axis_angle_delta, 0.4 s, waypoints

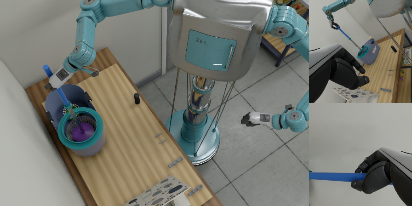R 459 -562 670, -14 -54 -83, 93 -36 8, 15, tips 15 31 124, 21 62 126, 4 60 125. L 300 241 483, 1 -34 -94, -7 94 -34, 2, tips 15 -34 124, 16 -59 125, 6 -44 74. Base. Camera 956 50 1775, -43 -16 -89, -31 95 -2

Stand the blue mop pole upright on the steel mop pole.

right position: 0.0 0.0 0.0; gripper: 2.2; thumb: 0.0 -0.4 0.0; index: 0.0 0.5 0.0; middle: 0.0 0.3 0.0
left position: 0.0 0.0 0.0; gripper: 0.2; thumb: 0.0 0.0 0.0; index: 0.0 0.0 0.0; middle: 0.0 0.0 0.0
base: 0.0 0.0 0.0
